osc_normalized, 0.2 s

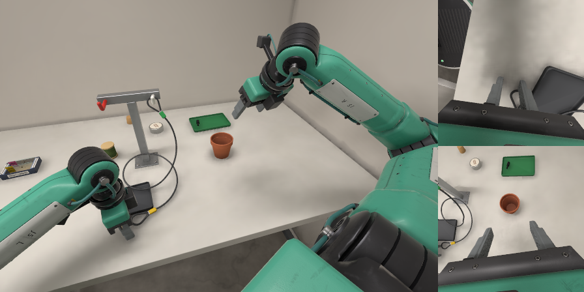R 447 -459 238, 56 -11 -82, -19 -98 0, 70. L 500 -90 13, -1 -5 -100, 98 -20 0, 30. Base. Head -42 37. Camera 119 -60 500, 60 -53 -60, -67 -75 0

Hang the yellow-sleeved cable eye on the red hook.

[0.000, 0.000, 0.000, 0.000, 0.000, 0.000, -0.28, -0.031, -0.092, 0.000, 0.004, -0.009, -0.002, 0.45, 0.000, 0.000, 0.000, 0.000, 0.000]
